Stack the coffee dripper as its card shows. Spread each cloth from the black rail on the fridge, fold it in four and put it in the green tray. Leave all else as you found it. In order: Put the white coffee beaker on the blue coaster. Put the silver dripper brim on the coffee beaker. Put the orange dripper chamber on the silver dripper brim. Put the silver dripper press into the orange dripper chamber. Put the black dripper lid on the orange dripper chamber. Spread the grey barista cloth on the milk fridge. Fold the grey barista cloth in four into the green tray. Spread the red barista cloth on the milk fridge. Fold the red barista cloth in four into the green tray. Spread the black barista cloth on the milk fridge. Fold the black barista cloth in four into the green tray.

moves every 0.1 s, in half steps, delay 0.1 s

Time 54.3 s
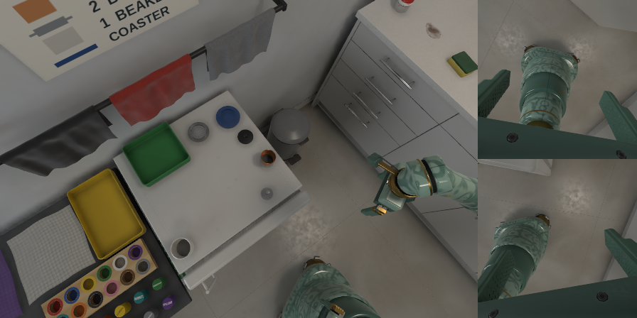C572 R597678279500600499554501584110e662654266 L545678199499600500554500584110e514635135

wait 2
B503501498
B506501496
R498500501 B508501494
L498500501 B510502492
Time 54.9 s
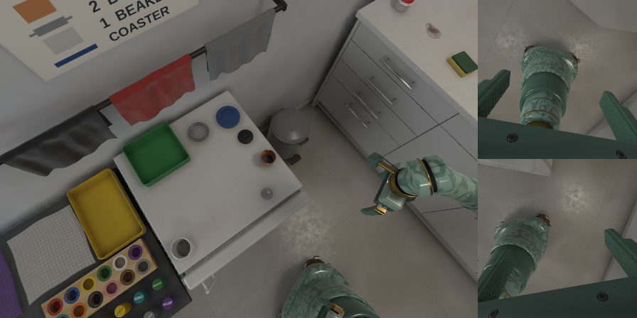C572 R596678280499600500554501584110e661654266 L544678200499600500555500584110e512635137

B513503490
B516504489
B518504487
B520504486
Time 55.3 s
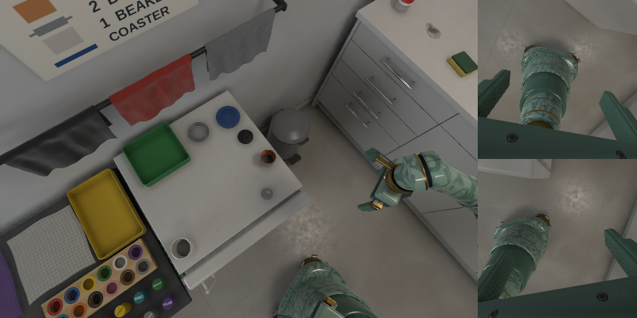C572 R594678283499600500557501582110e658654267 L539677204499600500557500582110e505635143

B522504485
B524505482
B526505481
B527505480
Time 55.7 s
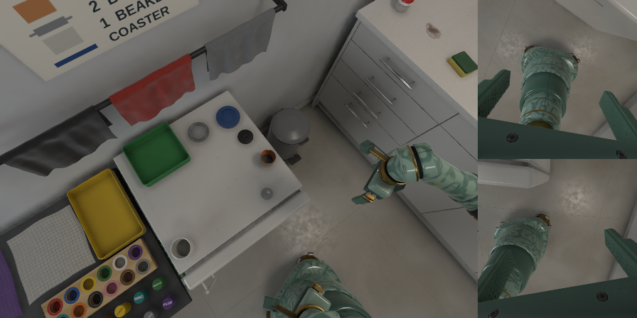C572 R592678288499600499561501579110e654654269 L533677213499600500561500579110e494635153

B528506480
B530506479
B530506479
B530506478
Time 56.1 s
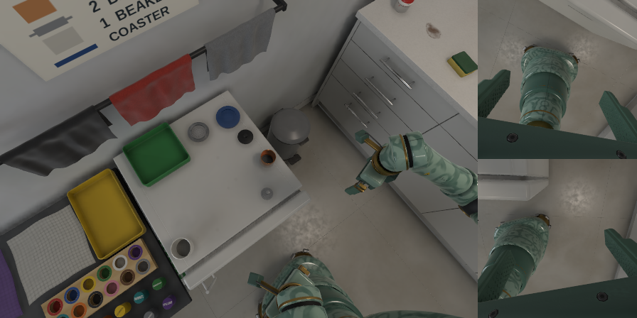C572 R588678294499600500566501575110e649654271 L524678223499600500566500575110e482635166

B531506477
B531506478
B531506478
B530506478
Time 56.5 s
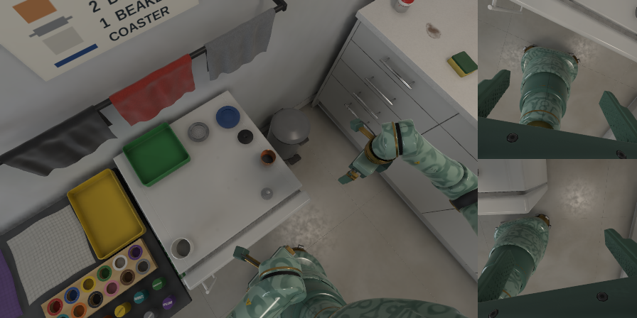C572 R585678302499600500571501570110e645654274 L516678235499600500571500570110e471635181

B529506479
B529506479
B528506480
B526505481
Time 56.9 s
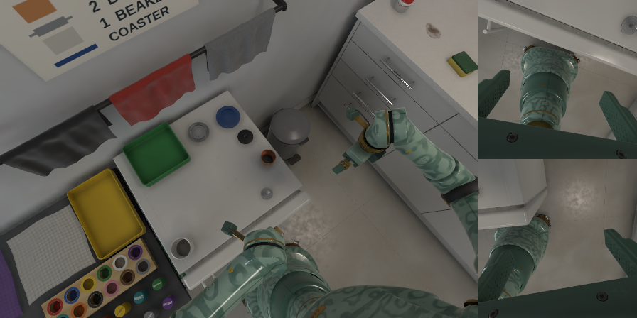C572 R583678309499600500576501565110e640654277 L510678246499600500576500565110e461635196

B525505482
B523505484
B521504485
B519504486
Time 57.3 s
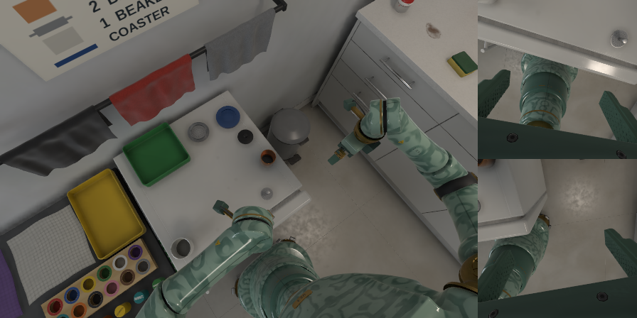C572 R581679315499600500579501561110e637654280 L505678256499600500579500561110e453635208

B517503488
B515503490
B512503492
B509502493
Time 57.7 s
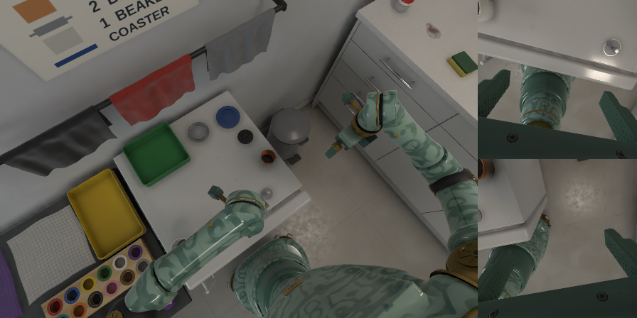C572 R580679319499600500581501558110e635654282 L502678263499600500581500558110e449635216

B506501495
B504501497
hold
hold
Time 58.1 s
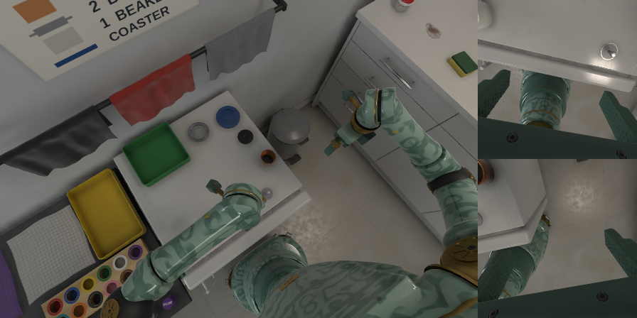C572 R580679320499600500582501557110e634654283 L501678266499600500582500557110e448635218

hold
hold
hold
R488500496503500503500 L491506493503500501500
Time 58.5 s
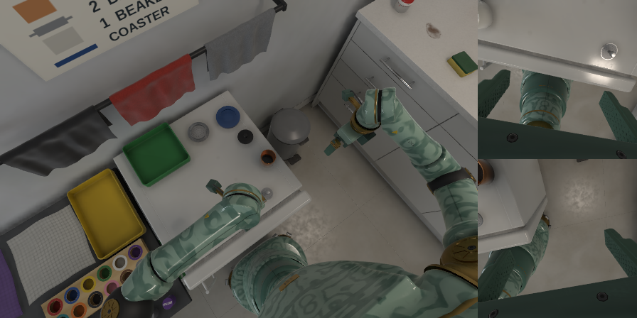C572 R580678320499600500582501557110e634654283 L501678266499600500582500557110e448635218

R474502492506498506500 L481512483506502504500
R457504488512496509500 L471518472511502507500
R443506484517496513500 L459526464513502508500
R427506480521496516500 L448534457516504509500e466540425
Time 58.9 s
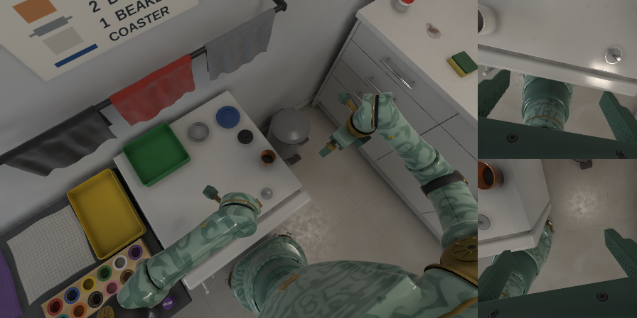C572 R572679318494600506581501559110e628661279 L496681261496600507583500556110e442638210

R415508476524494519500 L441540449519504512500e468546407
R410508475525494521500 L436542447522504513500
R408508474526494520500e428556437 L435544443522506513500
R407506472526492520500 L435544443520504514500
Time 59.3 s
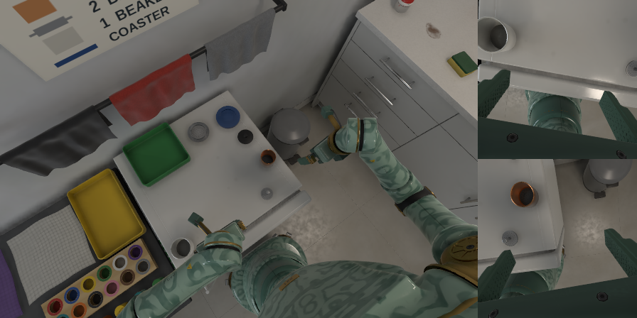C572 R554681313479595523578502563110e614673268 L482690250487597522585499553110e436647187

R407506472526492520500e408552399 L436542447522504513500
R414508474525494521500e410540388 L439542456522504513500
R419506476524494519500e431522397 L444544463520504514495
R429504479521494516500e449510412 L452542473517502511500
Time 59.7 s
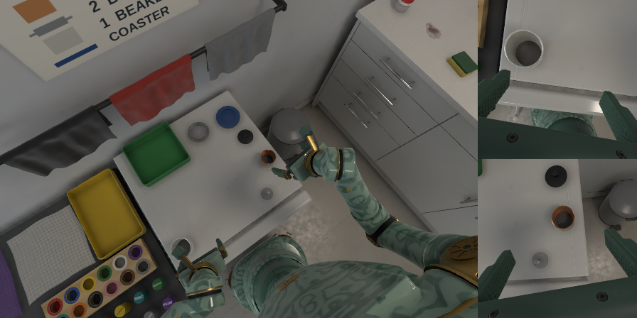C572 R534683307463584539574502567110e596682246 L468700239479590537586499550110e432647162

R438504482518496515500e463504428 L459538481516500509497
R448504485516496513500e478502446 L467536491513500508500
R457502486512496510500e495502470 L473534497511500507500
R468502488510496509500e506500487 L481528501508500504500
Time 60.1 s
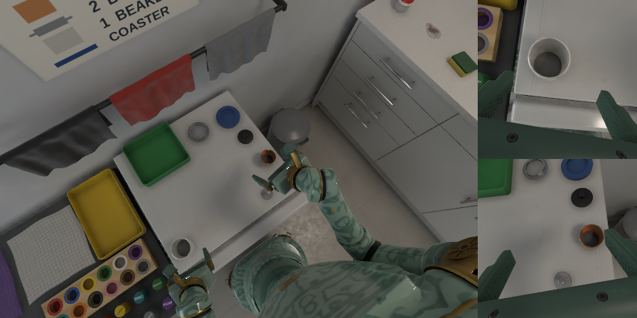C572 R520683304453575548572501569110e590682235 L460708235473584547587500549102e432645153

R478502493508498505500e509500497 L487518500505500502500
L494508500
R497500499 L498502501501500502497
L500500500500500500497
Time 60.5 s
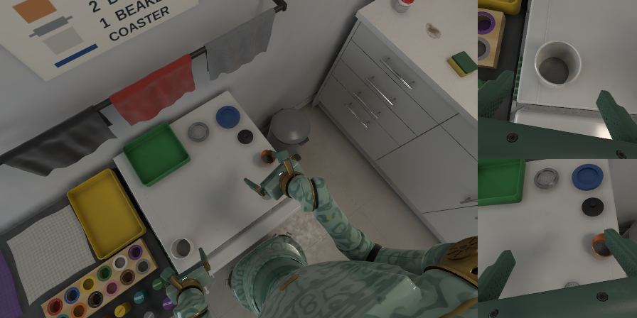C572 R516683302451571551571500570110e591682235 L457712235472582550587500549101e433645152

hold
hold
hold
L498508505
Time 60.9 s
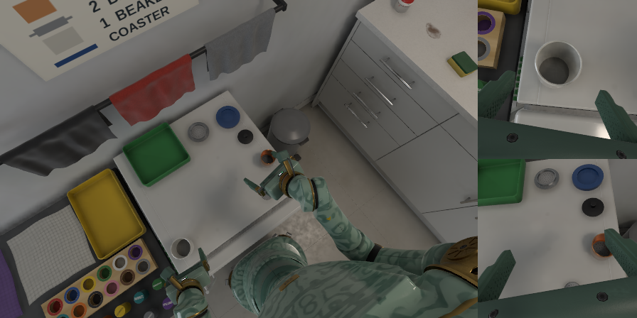C572 R516683302451571550571500570110e591682235 L457712236472582550587500549099e433645152

L493518511501500502496
L491528516
L488534519500500500497
L486538520
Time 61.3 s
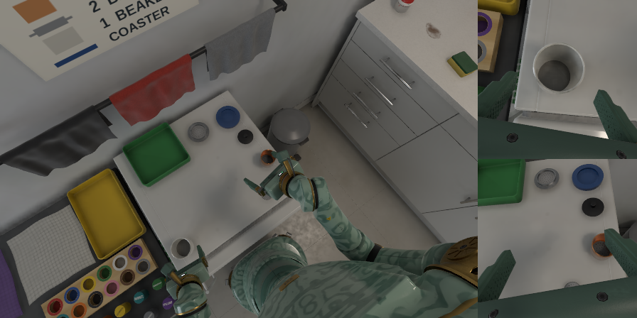C572 R516683302451571550571500570110e591682235 L455718239471582550587500549092e434648155

L486538520502500499497
L487534517
L491528516
L493520511e502506516
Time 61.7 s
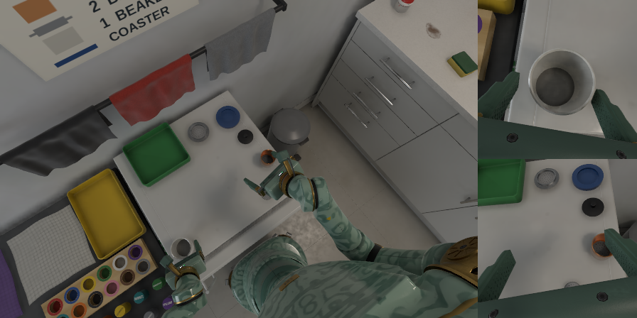C572 R516683302451571550571500570110e591682235 L452726243472582550587500549089e436651158

L495514508
L497508503
hold
hold
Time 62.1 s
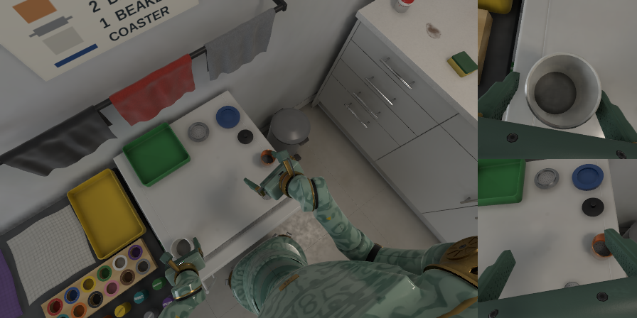C572 R516683302451571550571500570110e591683235 L452728244472582550587500549089e436652160

hold
L500500500500500500497
hold
hold
L502498499500500500497
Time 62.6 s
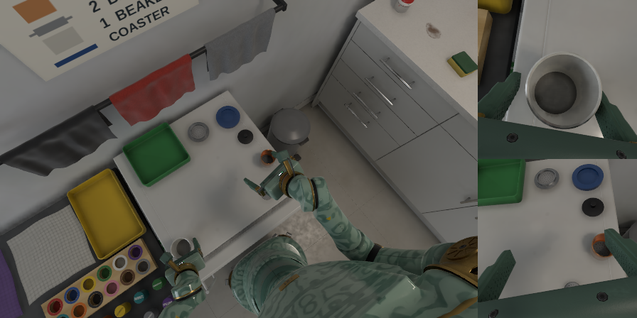C572 R516683302451571550571500570110e591683235 L451728244472582550587500549086e436652160

hold
L500500500500500500497
hold
L500498500500500500497
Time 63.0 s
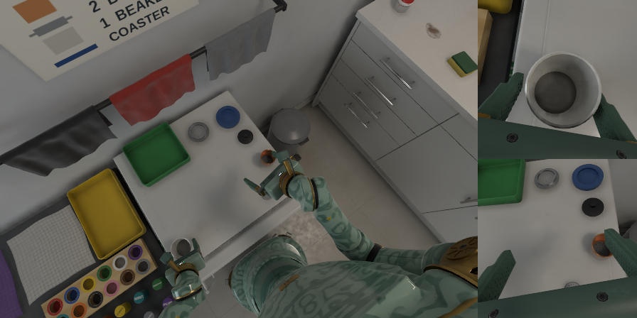C572 R516683302451571550571500570110e591683235 L452728244472582550587500549080e436652160

hold
L500500500500500500497
hold
L502500499500500500497
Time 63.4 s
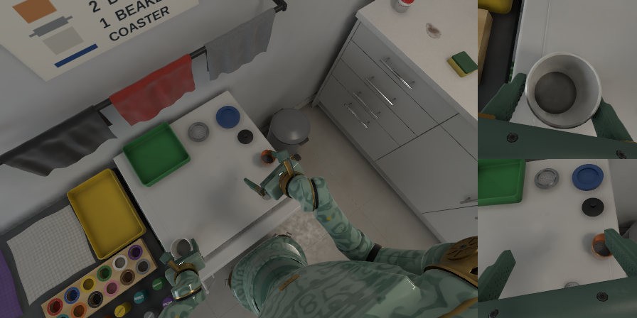C572 R516683302451571550571500570110e591683235 L452728244472582550587500549074e436652160

hold
L500498500500500500497
hold
L500498500500500500497
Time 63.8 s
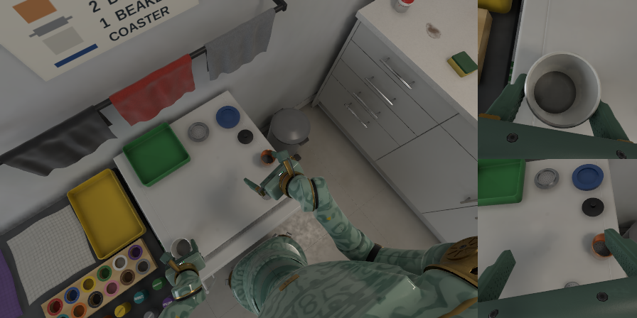C572 R516683302451571550571500570110e591683235 L452728244472582550587500549068e436652160

hold
L500500500500500500497
hold
L500500500500500500497
hold
L500500500500500500497
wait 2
L500488500
L500474500
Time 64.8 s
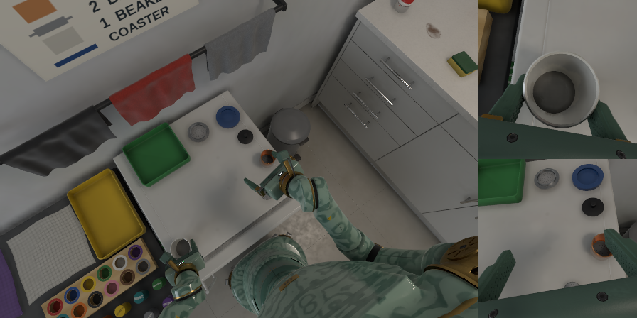C572 R516683302451571550571500570110e591683235 L452728244472582550587500549065e435651159

L501460502
L502448506
L503444520501504502500
L504446539501508502500
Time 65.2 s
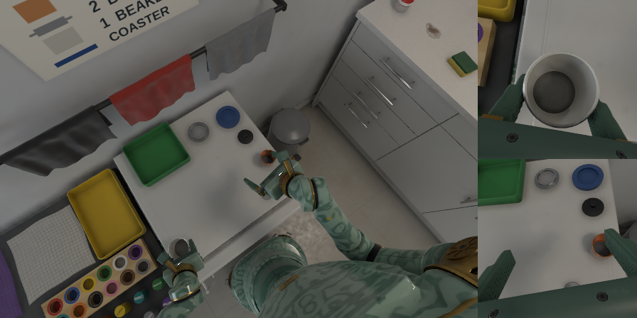C572 R516683302451571550571500570110e591683235 L452718245472582550587500549065e433648159

L505454560500510500500e491488546
L508462574500512500500e494492560
L509466584500514500500e499496566
L508470586500514500500e504496569
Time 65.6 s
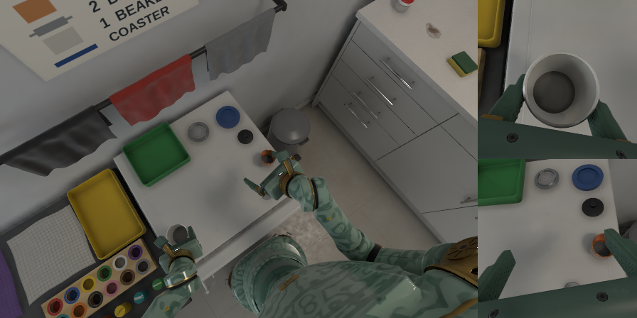C572 R516683302451571550571500570110e591683235 L453709259476582552591500541065e432646171

L507472583500512500500
L508474576500512500500
L507476566500512500500
L506478557502510499500
